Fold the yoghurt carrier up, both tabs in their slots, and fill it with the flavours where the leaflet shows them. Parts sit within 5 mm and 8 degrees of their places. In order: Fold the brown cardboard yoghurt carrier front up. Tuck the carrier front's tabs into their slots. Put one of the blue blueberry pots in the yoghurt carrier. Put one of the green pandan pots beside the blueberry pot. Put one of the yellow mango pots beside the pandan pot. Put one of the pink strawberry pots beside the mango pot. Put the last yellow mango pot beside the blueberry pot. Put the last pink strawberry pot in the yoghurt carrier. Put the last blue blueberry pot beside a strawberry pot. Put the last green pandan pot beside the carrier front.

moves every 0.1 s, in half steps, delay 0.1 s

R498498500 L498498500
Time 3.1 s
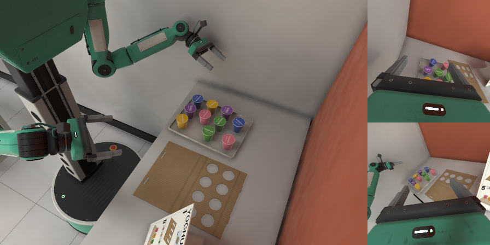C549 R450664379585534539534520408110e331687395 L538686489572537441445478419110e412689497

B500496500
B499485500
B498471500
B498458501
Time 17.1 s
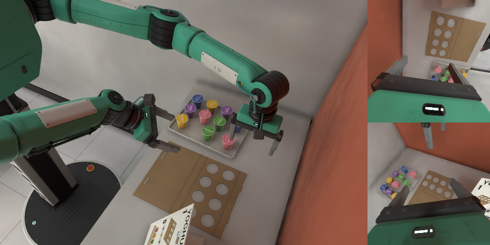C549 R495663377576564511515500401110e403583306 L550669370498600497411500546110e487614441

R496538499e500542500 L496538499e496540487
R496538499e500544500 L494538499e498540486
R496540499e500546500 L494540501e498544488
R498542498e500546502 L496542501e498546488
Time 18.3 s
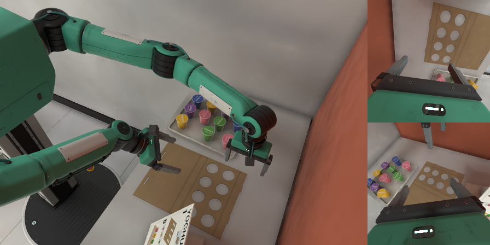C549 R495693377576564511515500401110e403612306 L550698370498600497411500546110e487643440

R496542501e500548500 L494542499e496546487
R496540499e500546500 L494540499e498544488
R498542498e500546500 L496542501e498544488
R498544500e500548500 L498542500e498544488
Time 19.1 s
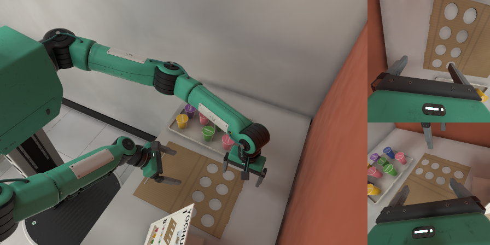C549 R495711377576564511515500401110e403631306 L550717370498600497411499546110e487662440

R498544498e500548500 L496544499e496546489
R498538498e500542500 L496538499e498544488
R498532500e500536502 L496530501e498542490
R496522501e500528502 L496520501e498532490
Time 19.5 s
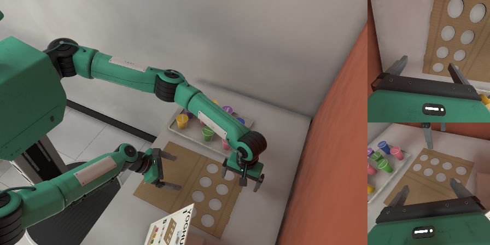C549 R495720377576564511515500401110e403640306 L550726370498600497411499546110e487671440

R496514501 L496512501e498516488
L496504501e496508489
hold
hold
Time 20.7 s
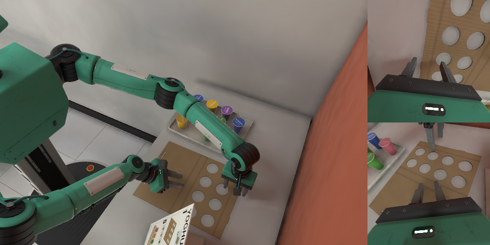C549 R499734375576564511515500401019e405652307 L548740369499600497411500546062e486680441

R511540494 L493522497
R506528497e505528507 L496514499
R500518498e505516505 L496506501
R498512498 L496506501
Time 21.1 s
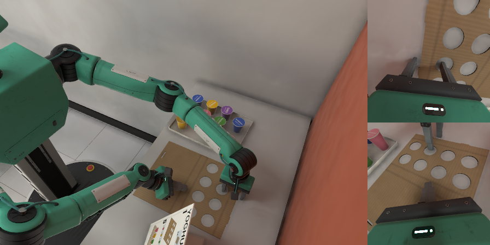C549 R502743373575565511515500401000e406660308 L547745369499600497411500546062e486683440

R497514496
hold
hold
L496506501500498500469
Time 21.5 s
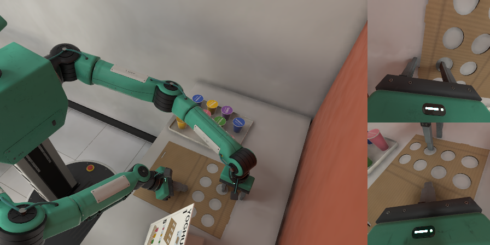C549 R503743373576563512515500401000e406661308 L547745369499600497411500546062e485683440

hold
R496512499
hold
R498512500
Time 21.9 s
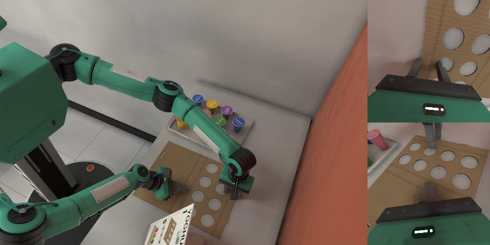C549 R502743373577563512515500401000e406661308 L547745369499600498411500546042e485683440

hold
hold
hold
L498504500498500498500
L498498500497500494500
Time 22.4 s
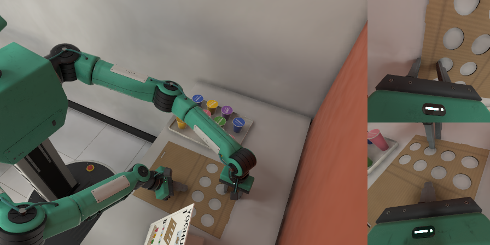C549 R503743374576563512515500401000e406661308 L547745369499600498411500546042e485683440

L498490502494500491500
L498480502491500485500
R496512499 L496466503490500479500
L494460503487500476500
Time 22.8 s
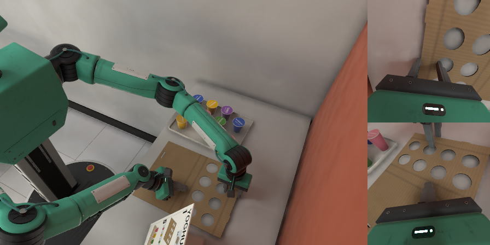C549 R503743373576563511515500401000e406661308 L546743369507600493412510546042e487684446

L493456505485500474500
L489454506485500472500
L487454508485500472500
L485456509485500472500
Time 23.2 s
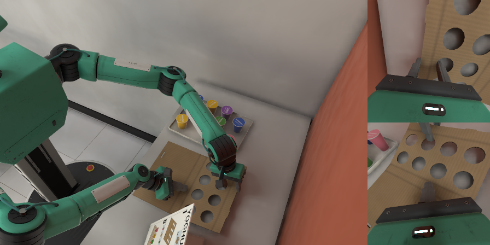C549 R503743374576563512515500401000e406661308 L545734369528595483416533543042e488683461

L481458509485502472500
L479460510485502472500
L476462513485502472500
L474464513485502472500
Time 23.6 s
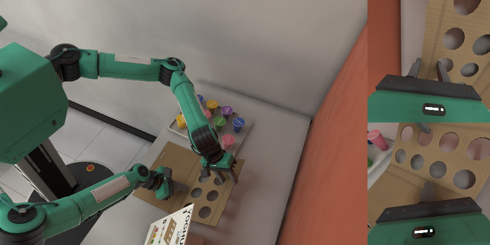C549 R503743374576563512515500401000e406661308 L542725371547584473425555538042e488682474

L472466513485502472500
L472470513487502474500
L475478511491500481500
L485488507494502491500
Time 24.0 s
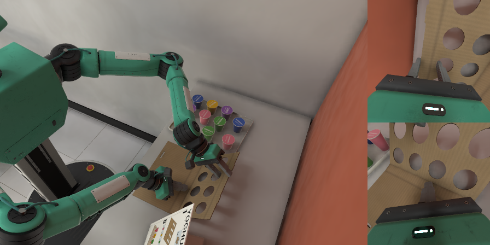C549 R503743374576563512515500401000e406661308 L537718374564568464439573531042e486683484

L500506498503502508500
L515522491512500520500
L522532488515500528500
L522536486518500531500
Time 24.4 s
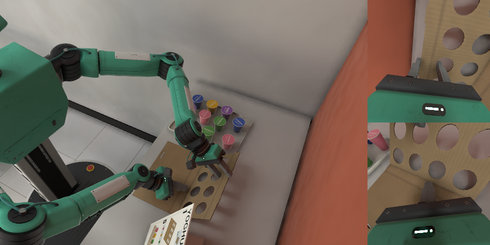C549 R503743374576563512515500401000e406661308 L538719373560572465436570533042e486683484

L520536488518500531500
L520536488518500529514
R496510499 L517536491515500528500
R494506499 L515534491516500530512
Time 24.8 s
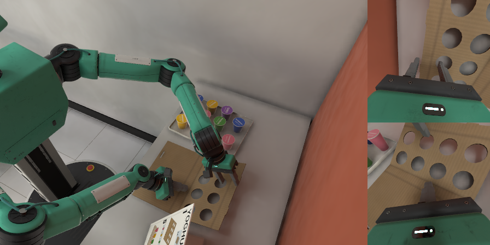C549 R503743374576563511515500401000e406661308 L543729371539589476421545541056e488682473

R489496504 L509532492514500530500
R479488510 L503530493510500531500
R458484524e497486496 L500526498508502533500
R437488536e497496494 L498520498508502533500
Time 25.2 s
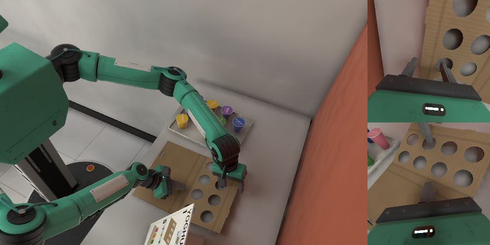C549 R500742375576564511515500401000e405660307 L545736369516597484413522544062e488682460

R432498541e497510494 L495518497506502531500
R439508535e500518498 L493516497503500530500
R462522523e500522502 L488512500499500527500
R482524511 L484500501494500523500
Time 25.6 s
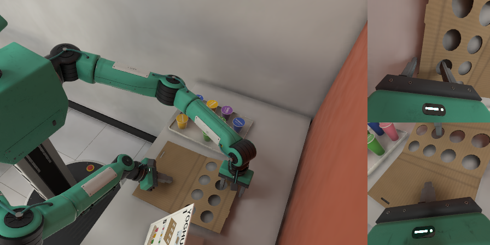C549 R487743383576564511515500401000e405661306 L545741369493599487411499545062e487682448

R491522504 L480488504493500519500
R494526499 L478480504495500517500
L481468506498500513500
L479460508502500510500
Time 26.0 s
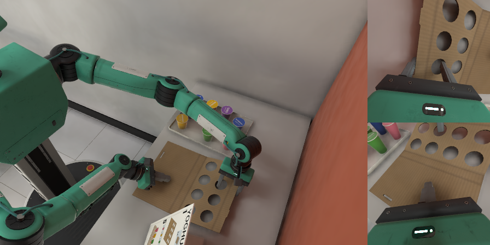C549 R486743384577563512515500401000e405664306 L541737369479596483412489546064e487683446

L475452511503500508500
L474446513503500508497
L472446515
L473450517503500504488
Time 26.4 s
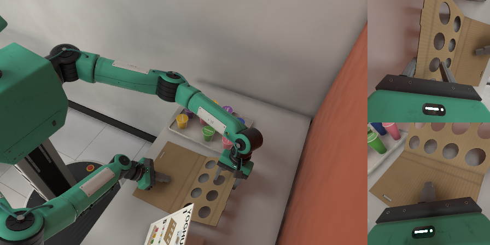C549 R486743384577562512515500401000e404664306 L537726371475595484412484545061e488679449

L475456517
L478462514502500502487
L484466511
L487470508502500500486
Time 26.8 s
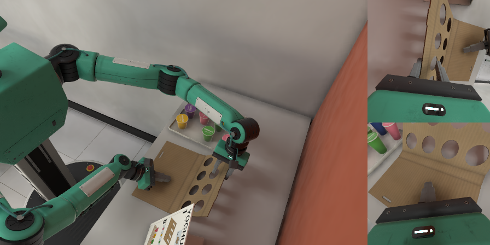C549 R486743384577562512515500401000e404664306 L532717374474595485412483545037e489677455

L493476505
L495484505500500500487
L499490504498502498500
L501496508497500496494
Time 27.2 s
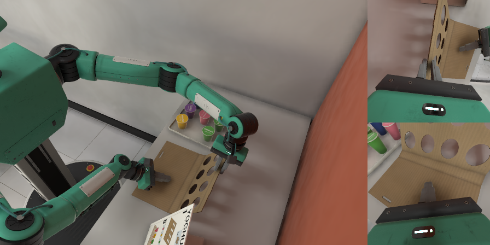C549 R486743384577562512515500401000e404664306 L531713376474595485412483545012e490675457

L505498507499500496494
L508500509499500496500
hold
L507500505499500496500
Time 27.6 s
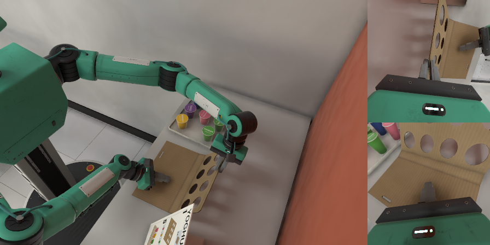C549 R486743383577562512515500401000e404664306 L531713376475596484412485545006e490675459

L505500503499500496490
hold
hold
L499492506497502492500
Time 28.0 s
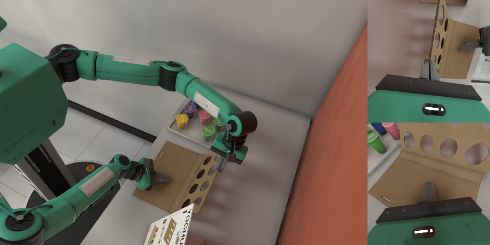C549 R486743384577562512515500401000e404664306 L531713376475596484412485545002e490675459

L490486512494502489500
L477476518491502481500
L466468524487502476500
L458464528487502474500
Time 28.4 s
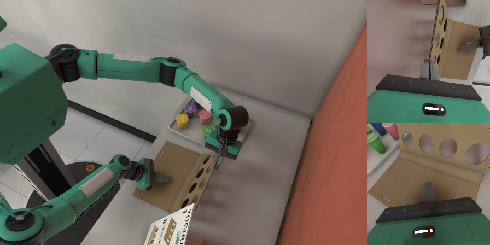C549 R486743384577562512515500401000e404664306 L527710378484597479411495545002e490676466

L455468531487502474500
R498526498 L451472531485502472500
L447476534485504472500
L445482534485504472500
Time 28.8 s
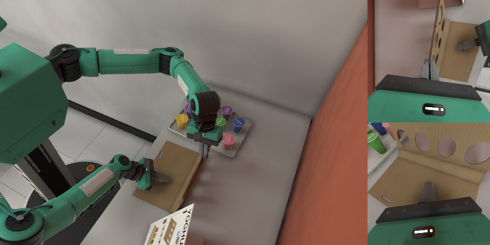C549 R486743383577562512515500401000e404664306 L517704384503595470412517544002e487676484

L445488534485504472500
L446494536485504472500
L446498536485504474500
L451504533487504476500
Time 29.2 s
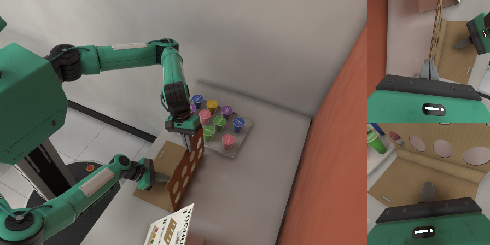C549 R486743383577562512515500401000e404664306 L505702390523589461418539541002e483676500

L458506526488504478500
L482504513489504482500
L512500500491504483500
L542496484491504481500
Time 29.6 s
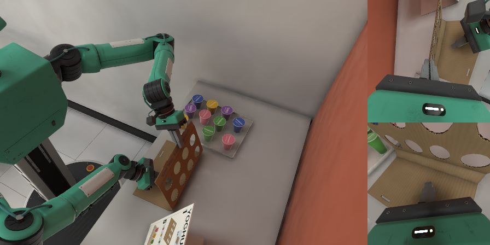C549 R486743384577562512515500401000e404664306 L498703394535582455424553538002e478677510

L564498472488504478500
L575504464485504474500e502512489
L577510464485504472500
L573518464485504472500
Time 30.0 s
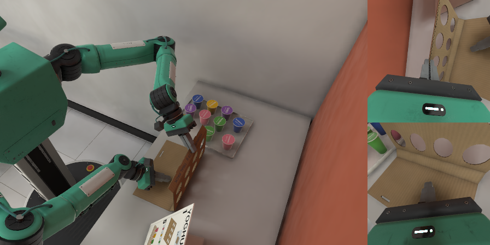C549 R486743384577562512515500401000e404664306 L511703387548571448435568533002e478679508

L569526465485504474500
L565534466485504474500
L559540467485504474500
L554544470487504476500
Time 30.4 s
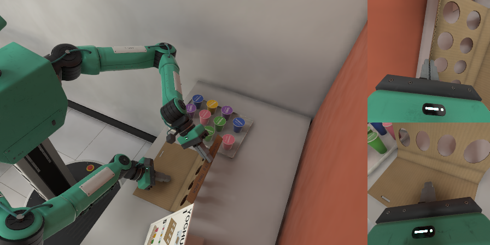C549 R486743384577562512515500401000e404664306 L526709381560556443448582526002e479685504

L546544473488504480500
L533532480494504487500
L520518486497504496510
L508504490503502508506
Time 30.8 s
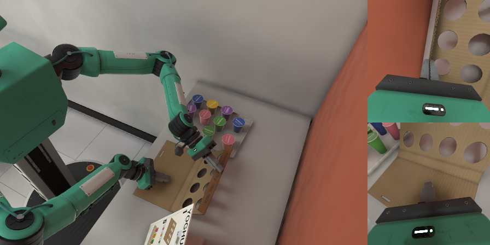C549 R486743384577562512515500401000e404664306 L534717376565546439458588521003e478693501

L501500496509502519500
L496498499513502526500
L496494499516502530519e520462478
L498496498518502531500
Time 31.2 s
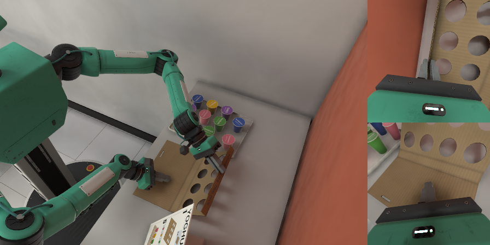C549 R486743384577562512515500401000e404664306 L535717376557559443445579527007e480690498

L500496498516502530525
L500498498516500532500
R498522498 L500498498518500531514
R496510499 L500498498518500531500
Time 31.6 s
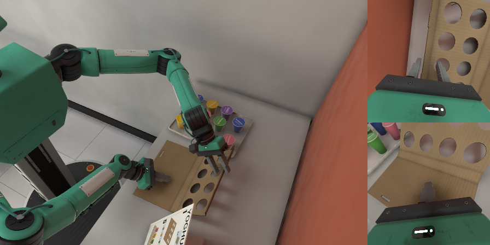C549 R486743384577562512515500401000e404664306 L535716375541577451429561536051e484683492

R496496499 L498500498516500532500
R494482501501506504500e505478505 L496504499516500530500
R489470506500512502500 L494506499516500530500
R478474512500520500500 L490512500516500530500
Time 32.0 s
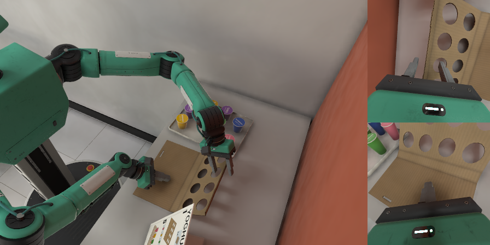C549 R486741384576564510512501401000e405662306 L535717375521589461418538542055e487680483

R468488516498528500500 L490516500516500530500
R465498519500534500500 L492518499518500529500
R467498518500536500500e524520544 L494516499515500528500
R465502519500534500500e525514548 L492512499513500524500
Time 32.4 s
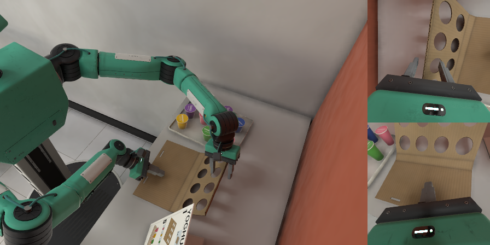C549 R479739387576564493491501400000e408663311 L534721375500596471412513545055e489679473

R465502519500532500500e523518547 L492508499509500519500
R472508515500528500500e517528538 L494504499506500509500e501498473
R479516510500520500500 L496502499503500504500
R489524504
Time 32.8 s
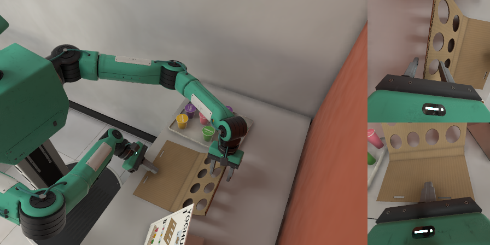C549 R473740391573565477469501405000e412667320 L533722375489597477411501546055e489679466

R494532501500504500500
R498526498
R496526499
L500500500
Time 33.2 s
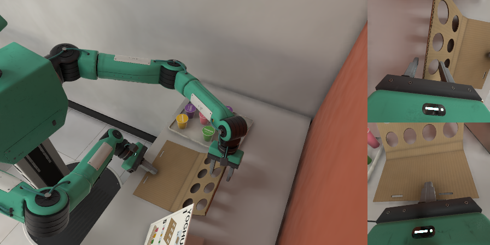C549 R472743391573563474466501406000e413671323 L533722375489597477411500546055e489679466

R499526496
hold
hold
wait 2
L502500498
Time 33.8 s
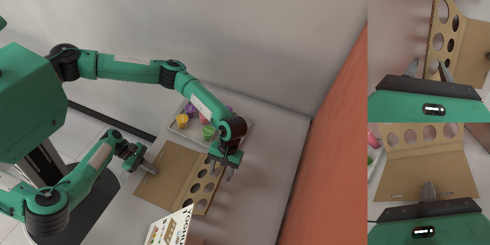C549 R473743392574562474466501406000e413671323 L533722375489597477411500546055e489679466

hold
L502500498
hold
hold
hold
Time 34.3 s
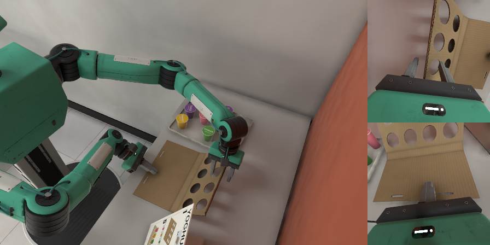C549 R473743392574562474466501406000e413671323 L533723375489597477411500546055e489679465

L497502505
L494504511500498500500
L487504519500496500500
L478498524500496500500
L466480526
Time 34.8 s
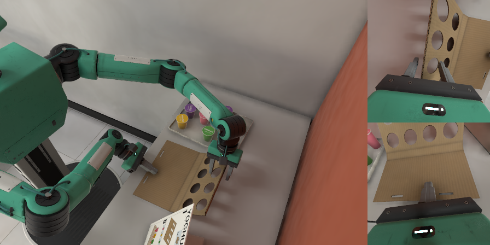C549 R473743392574562474466501406000e413671323 L532723377489597477410501544055e489679469

L456462526502498500500
L445456530502498502500
L439456531503500506497
L433462533503500508500
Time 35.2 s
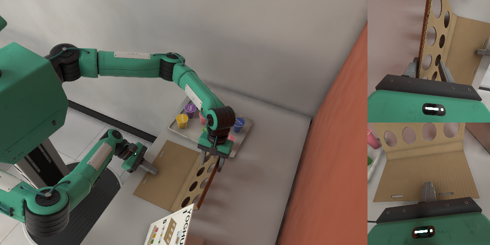C549 R473743391574562474466501406000e413671323 L523717383490597477410501543055e488678478

L431470533503500508500
L427478534504500509500
L425486534504500509500
L424492532506502511500
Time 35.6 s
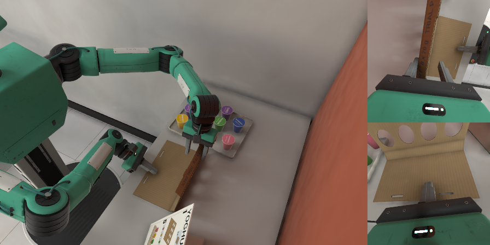C549 R473743392574562474466501406000e413671323 L511710389486597479410497543052e487676487

L425498534506502513497
L426506532507500517500
L431510533510500521500
L448510526509500519500
